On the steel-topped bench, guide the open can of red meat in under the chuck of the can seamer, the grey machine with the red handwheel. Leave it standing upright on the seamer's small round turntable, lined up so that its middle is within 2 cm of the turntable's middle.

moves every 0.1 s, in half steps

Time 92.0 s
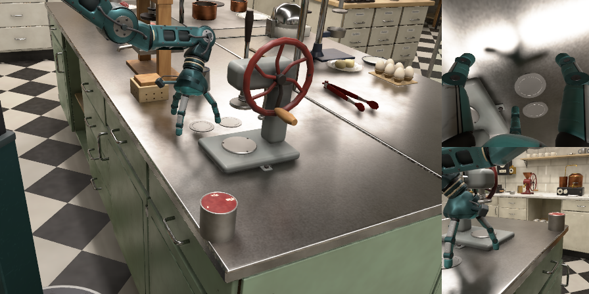C528 R480633550500600500531500595148t500416653i573542653m427542653e433560531

Rt500501500i499499500m498501499
Rt500503500i494497501m485508491
Rt500522506i482490505m483510490
Rt500526506i482490504m484509489
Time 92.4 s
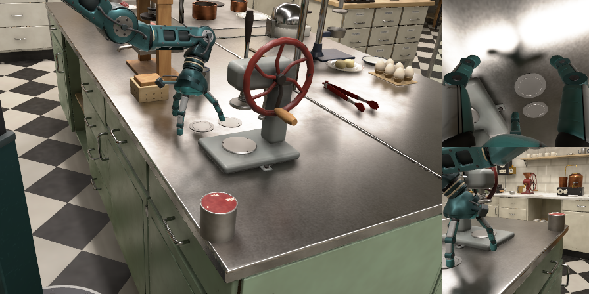C528 R480633550500600500531500595144t500430656i562536656m413550645e433560531

Rt500526505i482490503m487507490
Rt500526502i482490502
Rt500524500i482490500
Rt500517499i482490499
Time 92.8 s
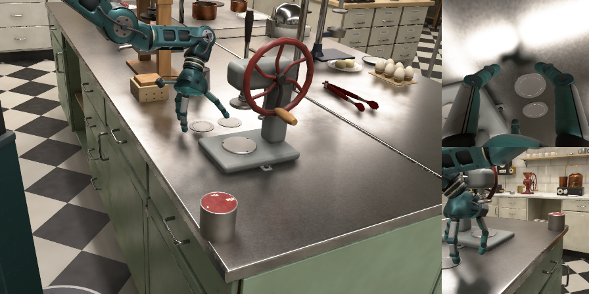C528 R480633550500600500531500595113t500463659i539523658m404556637e433560531

Rt500510497i483490497
Rt500507497i483490496
Rt500507497i487493496
Rt500508496
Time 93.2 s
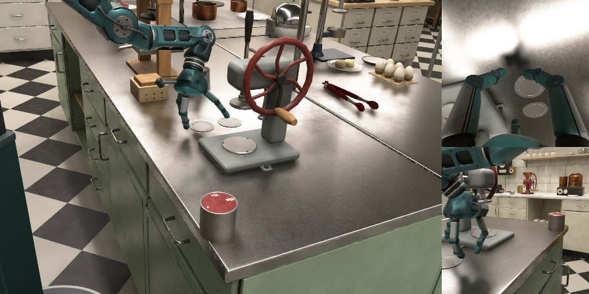C528 R480633550500600500531500595091t500473656i521512653m403556637e433560531

hold
Rt500504498
R503498500504500499500
R508498500509502497500
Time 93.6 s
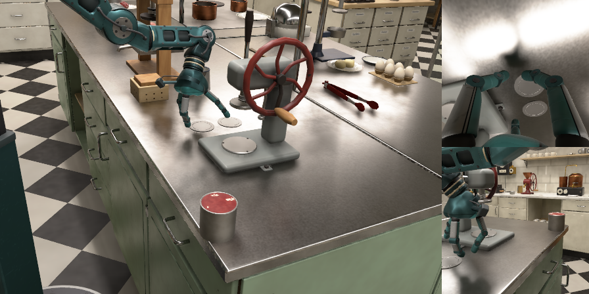C528 R481633550501600502532498595087t500478653i519511653m403556637e433560530

R516496499517506494500
R520492497526506492500
R517488494530508490500
R514486494531508489500
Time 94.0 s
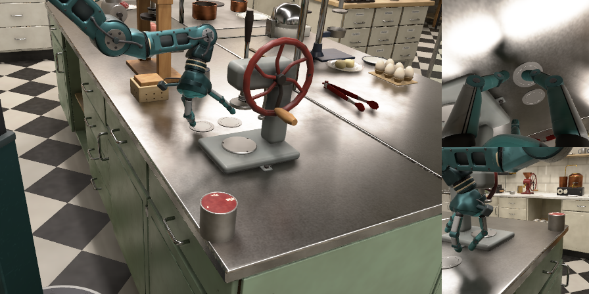C528 R485631550506598518535481592087t500478653i519511653m403556636e430566523

R510488493533510488500
R504490490533514488500
R496492484531516489500
R487492482531516489500
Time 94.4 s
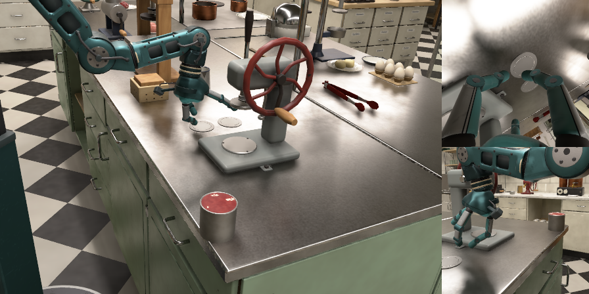C528 R486628548519589542542454579086t500478653i519511653m403556636e423574513

R479494473530518490500
R473496462528522492500
R468496450527524496500
R467498440525526497500
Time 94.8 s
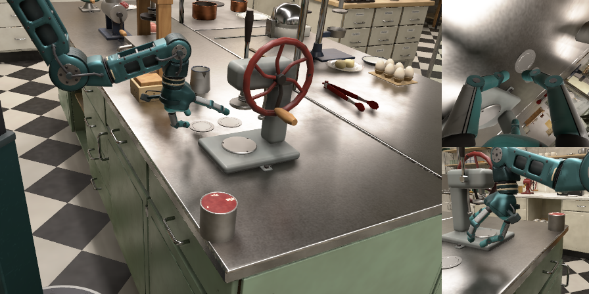C528 R480627539531578555551438559086t500478653i519511653m403556636e410582503

R479500428523528497500
R494498414517528494500
R505496405511532494500
R512496404509534494500
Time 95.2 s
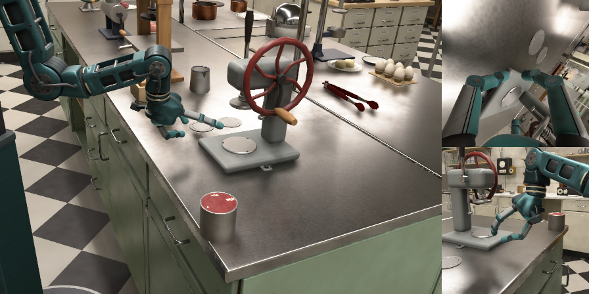C528 R479626523545570556559430541086t500478653i519511653m403556636e399586495

R515496407506536494500
R512494410506536494500
R508494411507536496500
R506492412507536496500
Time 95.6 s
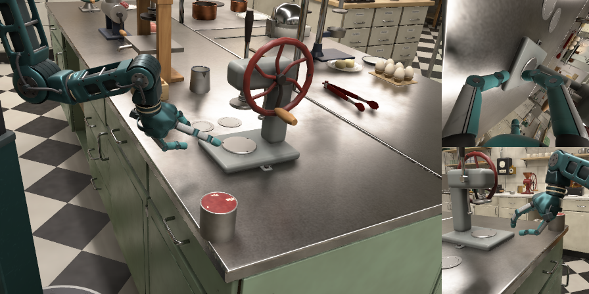C528 R483625500563565544565426517086t500478653i519511653m403556636e395587492

R505490411507534496500
R505488411510534496500
R504488410511534494500
R501488409511534494500
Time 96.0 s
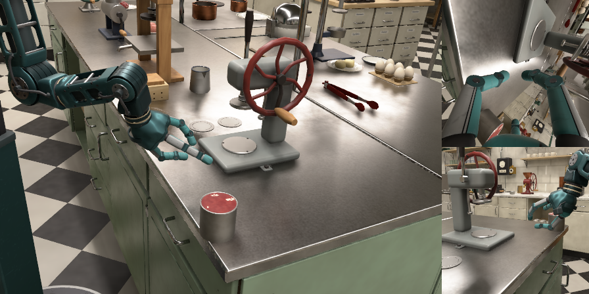C528 R484622480574559531563423495086t500478653i519511653m403556636e394587489

R498486407514534494500
R497486405514534494500
R495488404516532496500
R495490404518532496500
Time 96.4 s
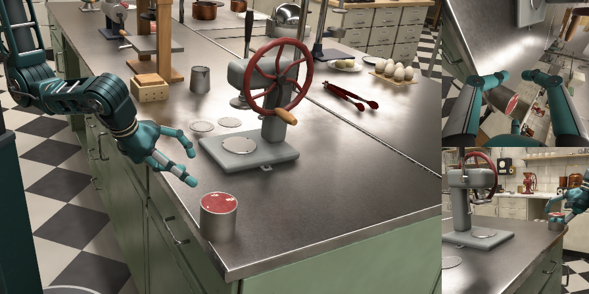C528 R484619461582554520558423473086t500478653i519511653m403556636e395586484

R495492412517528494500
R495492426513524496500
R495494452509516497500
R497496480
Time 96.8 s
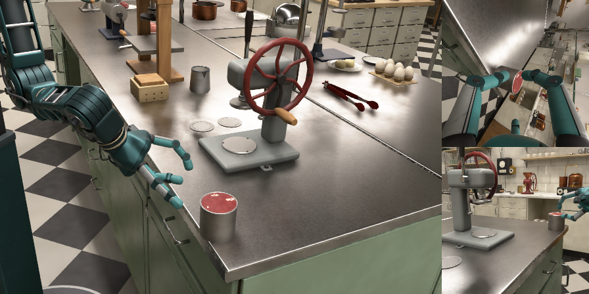C528 R483617445586550510549425455086t500478653i519511653m403556636e396585478

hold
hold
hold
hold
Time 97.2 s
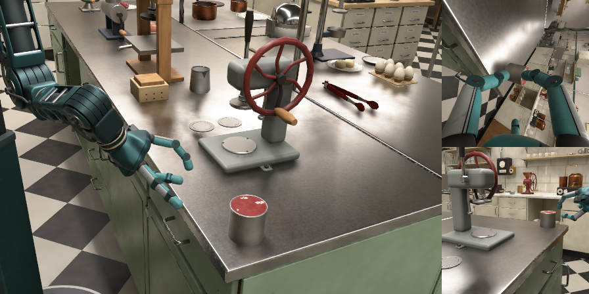C528 R483617445586550510549425456086t500478653i519511653m403556636e396585478

hold
R517508500
R535516499
R558522499
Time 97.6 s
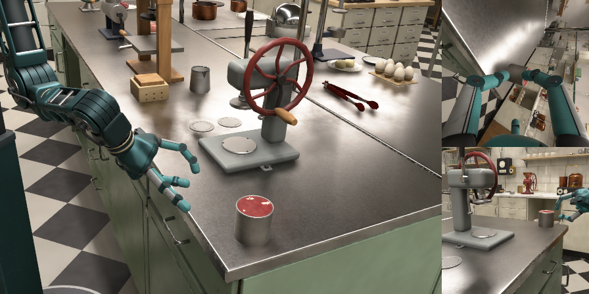C528 R487619445586550510549425456086t500478653i519511653m403556636e399584477

R575530499
R586536499
R589536496
R579532495
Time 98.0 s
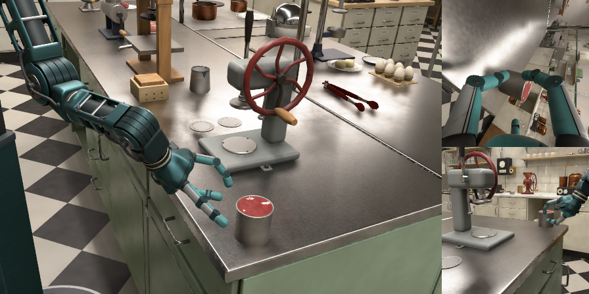C528 R507627444586550511549425456086t500478653i519511653m403556636e411579471

R564526496
R544518496
R528512495
R520508495
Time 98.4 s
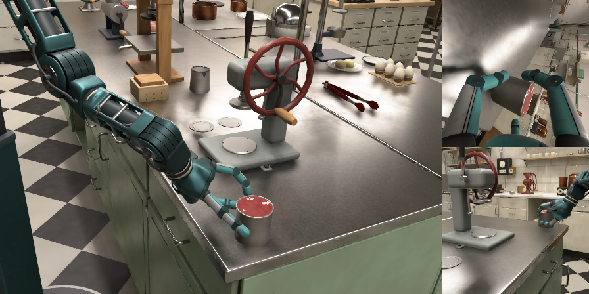C528 R515631444586550510549425456086t500478653i519511653m403556636e421572466

R517506494
hold
R504502499
hold
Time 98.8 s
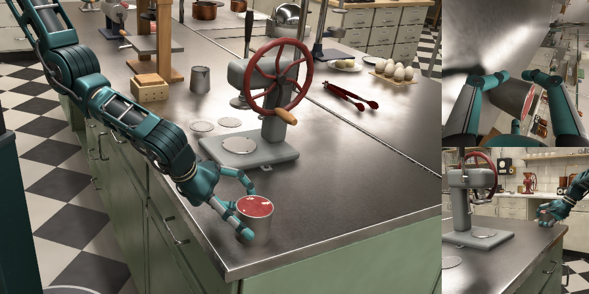C528 R518632443586550510549425456086t500478653i519511653m403556636e425569464

hold
R510498499501502501500
R520498497
R517496497
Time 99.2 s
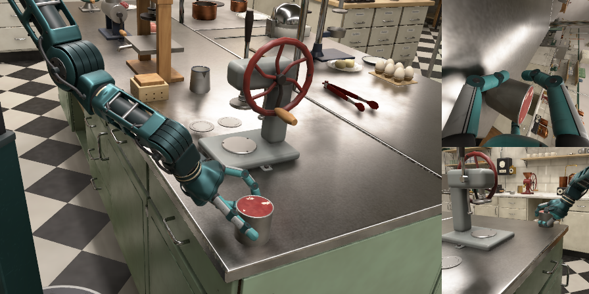C528 R520632443586550510549425455086t500478653i519511653m403556636e427567463

hold
hold
hold
hold
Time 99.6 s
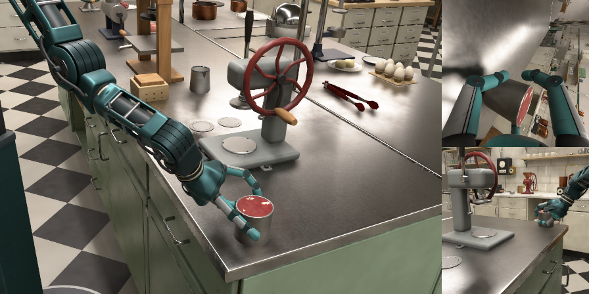C528 R520631442586550510549425455086t500478653i519511653m403556636e428566463

Rt500504500i497498500m526485516
Rt500506500i495497500m528484516
Rt500506500
Rt500506500i495497500
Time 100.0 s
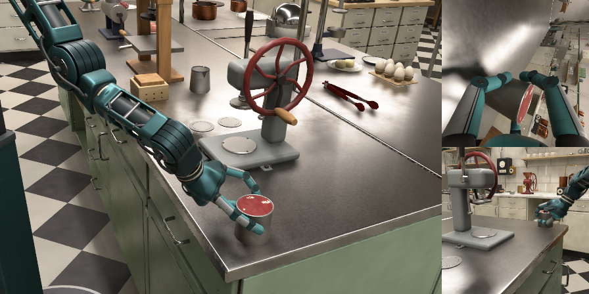C528 R521631442586550510549425455060t500485653i515508653m428542651e428566463

Rt500506500i495497500m502499502
Rt500501499i495497499
Ri495497500m501499501
Ri495497500
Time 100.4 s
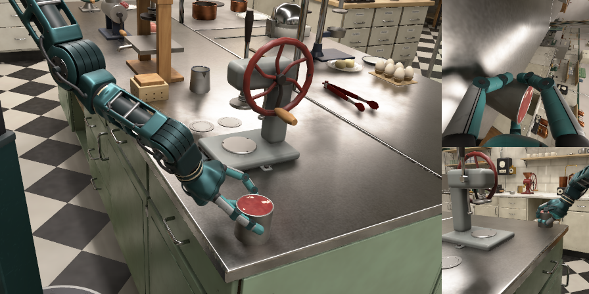C528 R520631442586550510549425455056t500486653i510506653m427542652e428566463

Rt500506497i494497496m509495503
Rt500517492i482490486m525485506
Rt500524486i472484475m541476505
Rt500523486i471484475m547473504
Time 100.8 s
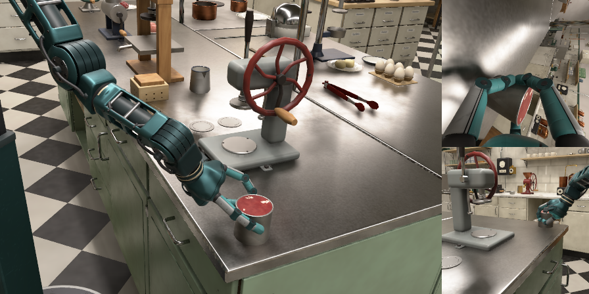C528 R521632443586550510549425455048t500493650i506503650m428541652e428566463

Rt500521486m546474504
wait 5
R497484506
R494464514499500499500
R490448530
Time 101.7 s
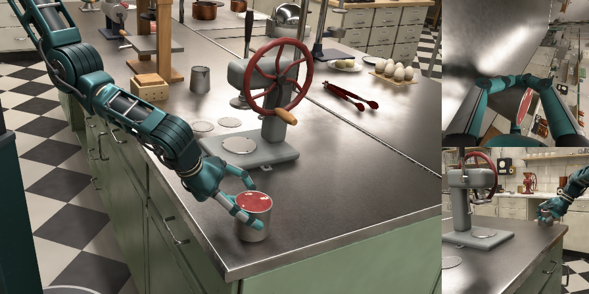C528 R520628444586550510549425455047t500493650i505503650m428541652e425569465

R481444547
R474460562499498499500
R471480573
R471492579
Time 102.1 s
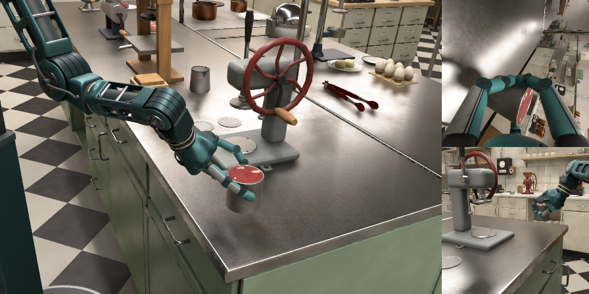C528 R516620454586551510549425456047t500493650i505503650m428541652e416578475

R471496579
R471498576
R470500578500496500500
R470500578
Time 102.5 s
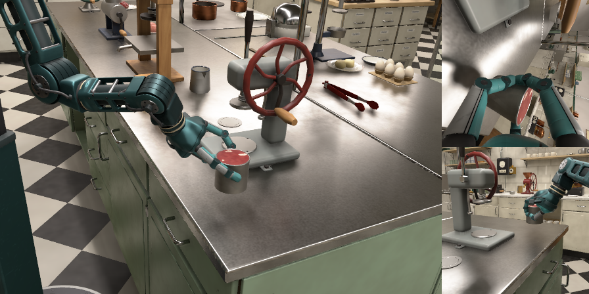C528 R508620473586550511550425456047t500493650i505503650m428541652e406583484

R471498579
R471498579
R474500579500498497500
R474500579
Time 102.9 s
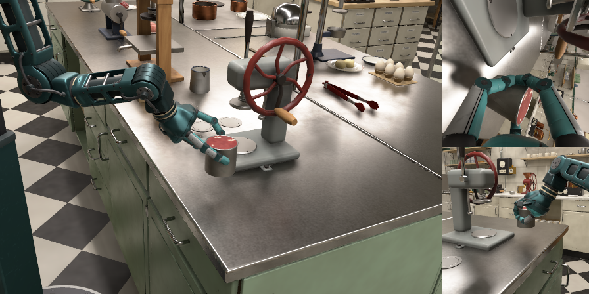C528 R502620491586550511550425456047t500493650i505503650m428541652e397586491

R474500579500498500500
R477500579500498500500
R480500579
R482500582
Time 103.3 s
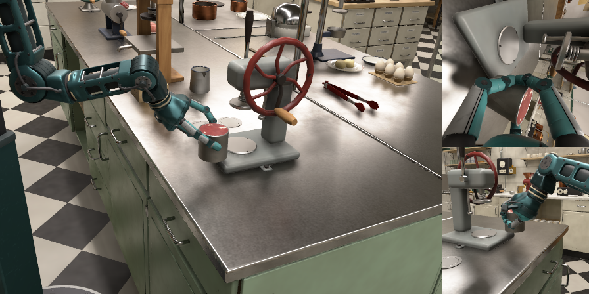C528 R497620506586550512550425456047t500493650i505503650m428541652e391588494

R485502582500498500500
R491500576
R494500565
R495500538
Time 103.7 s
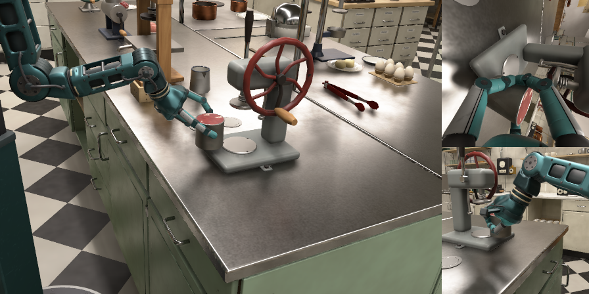C528 R495621523586550512550425457047t500493650i505503650m428541652e390588497

R498498513
hold
R500498497499498499500
hold
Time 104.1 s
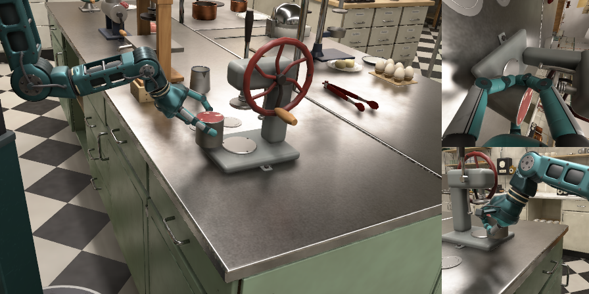C528 R494621526586550513550425457047t500493650i505503650m428541652e390588497

hold
R514498503
R532498505
R552496508
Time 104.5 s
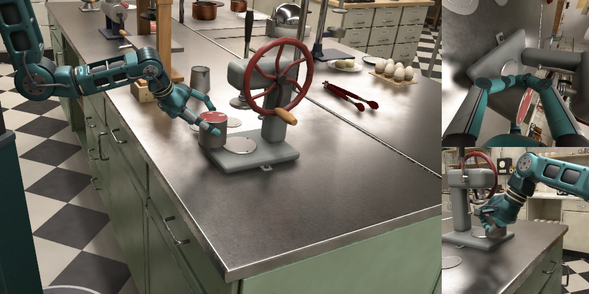C528 R498621527586550513550425457047t500493650i505503650m428541652e393587498

R565498509499500501500
R568498509
R558500508
R541504505
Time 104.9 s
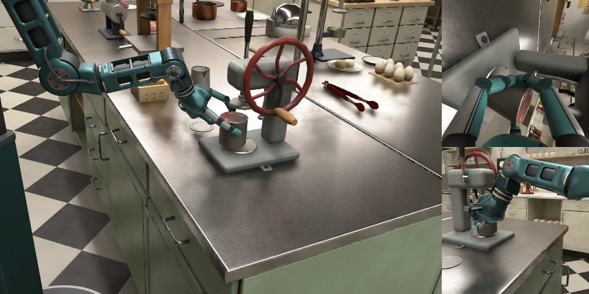C528 R510621528586550513550425457047t500493650i505503650m428541652e407584500

R523506503500500500500
R510508501
R503510500
hold
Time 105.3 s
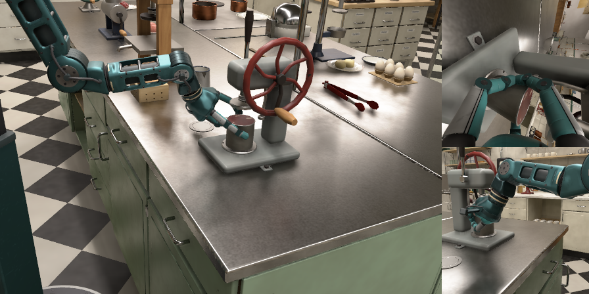C528 R516623529586550513550425457047t500493650i505503650m428541652e410582501

hold
Rt500504495i490494492m519489505
Rt500491498i507504500m485509492
Rt500491498m484509491
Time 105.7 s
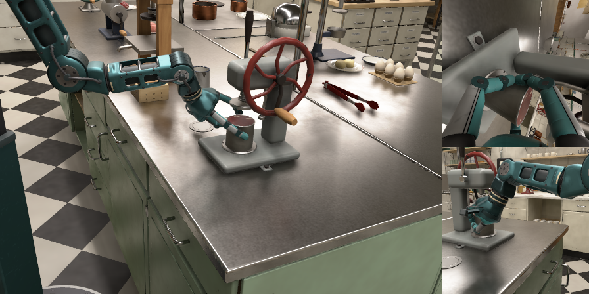C528 R516624529586550513550425457052t500490648i506504649m426543651e410583501

Rt500491497i507504499m484509490
R500502500t500489502i508505500m485509489
Rt500492504i511506502
Rt500495505i509505503m495503496
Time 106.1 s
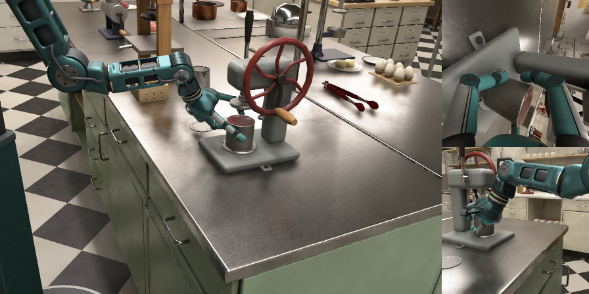C528 R515624529586550513550425457087t500476650i518511650m405555637e410582501

Rt500498503i506503503
Rt500499502m501500501
hold
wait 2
R486496503
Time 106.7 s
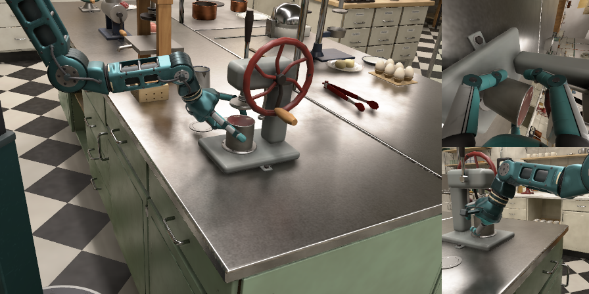C528 R515624529586550513550425457090t500475652i522513652m405555638e410582501

R472492505
R453490504
R441484502
R426478497
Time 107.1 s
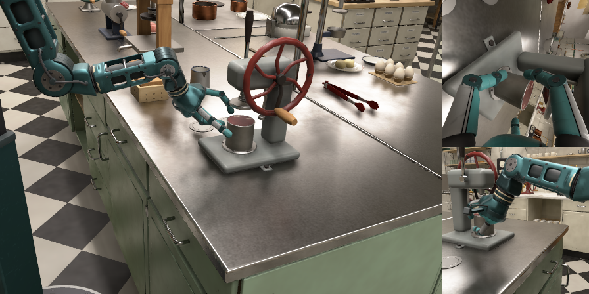C528 R506621530585550513551425457090t500475652i522513652m405555638e402585500

R421474491
R419474489503500500500
R424476491
R434478492500500500500
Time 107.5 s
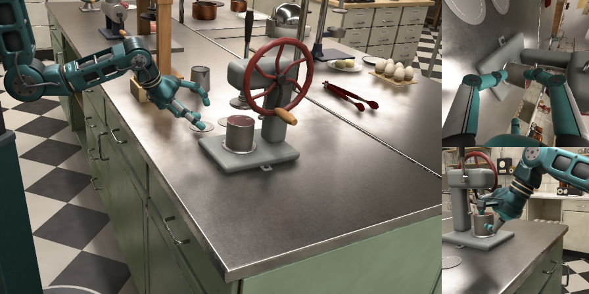C528 R487615527585550513551426457090t500475652i522513652m405555638e386588496

R446482494
R472490497
R492498500
hold
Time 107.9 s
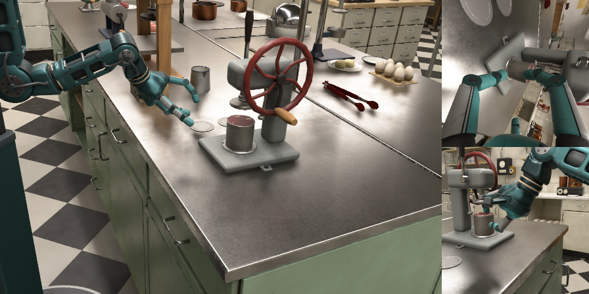C528 R481613527585550513551425457090t500475652i522513652m405555638e380588495

hold
hold
hold
hold
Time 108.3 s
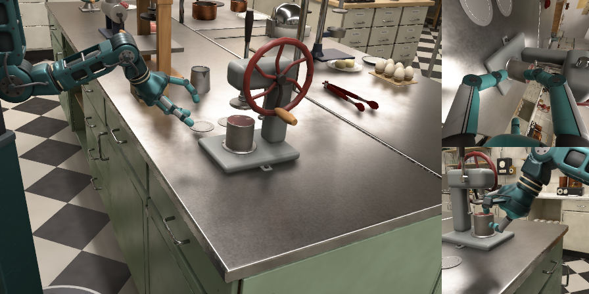C528 R482613527585550513551425457090t500475652i522513652m405555638e380588495

hold
hold
hold
hold
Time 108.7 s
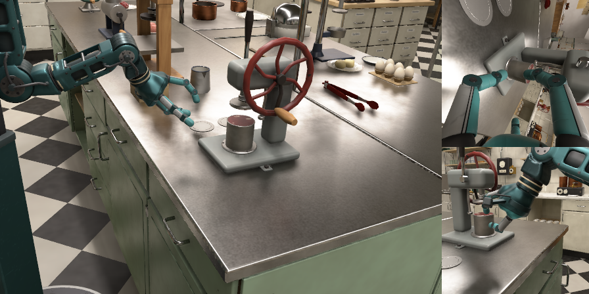C528 R482613527585550513551425457090t500475652i522513652m405555638e380588495

hold
hold
hold
hold
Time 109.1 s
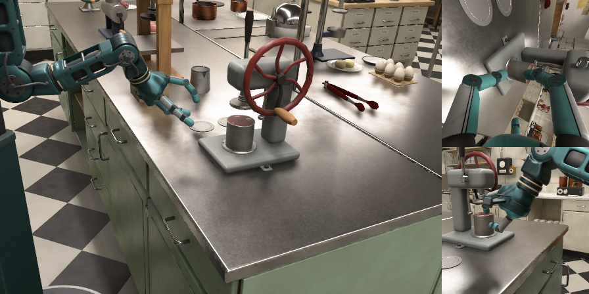C528 R482613527585550513551425457090t500475652i522513652m405555638e380588495

done
